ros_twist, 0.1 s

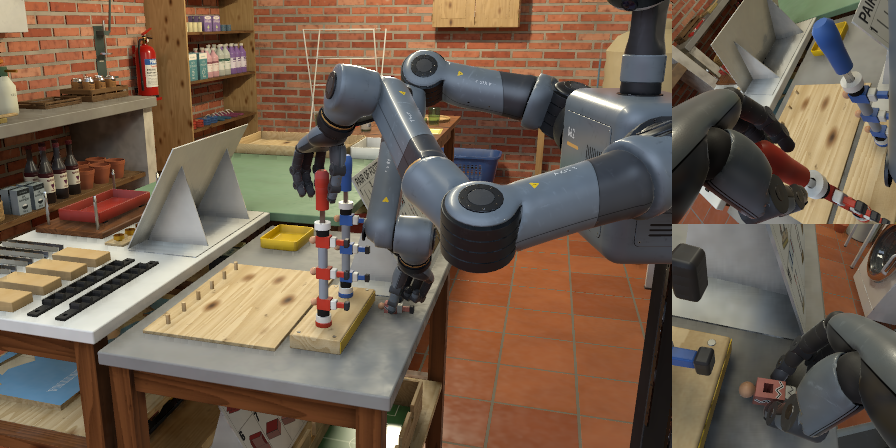R 416 -201 18, 33 -9 -94, -53 -84 -11, 7, tips 17 30 123, 25 63 125, 6 44 74, -13 40 66. L 562 -75 294, 2 -3 -100, -55 83 -3, 35, tips 17 -22 124, 26 -73 125, 6 -75 125, -15 -71 121. Base. Camera 520 1105 586, 2 -96 -29, -100 -2 0

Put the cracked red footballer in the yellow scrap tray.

right_twist: {linear: {x: 0.000, y: 0.000, z: 0.000}, angular: {x: 0.00, y: 0.00, z: 0.00}}
right_gripper: {position: 0.003}
right_thumb: {thumb_x: 0.000, thumb_y: 0.024, thumb_z: -0.005}
right_index: {index_x: -0.003, index_y: -0.024, index_z: -0.004}
right_middle: {middle_x: 0.000, middle_y: 0.000, middle_z: 0.000}
right_ring: {ring_x: 0.000, ring_y: 0.000, ring_z: 0.000}
left_twist: {linear: {x: -0.002, y: -0.003, z: -0.004}, angular: {x: 0.00, y: 0.00, z: 0.00}}
left_gripper: {position: 0.044}
left_thumb: {thumb_x: 0.000, thumb_y: 0.000, thumb_z: 0.000}
left_index: {index_x: 0.000, index_y: 0.000, index_z: 0.000}
left_middle: {middle_x: 0.000, middle_y: 0.010, middle_z: 0.001}
left_ring: {ring_x: 0.000, ring_y: 0.000, ring_z: 0.000}
cmd_vel: {linear: {x: 0.000, y: 0.000}, angular: {z: 0.00}}
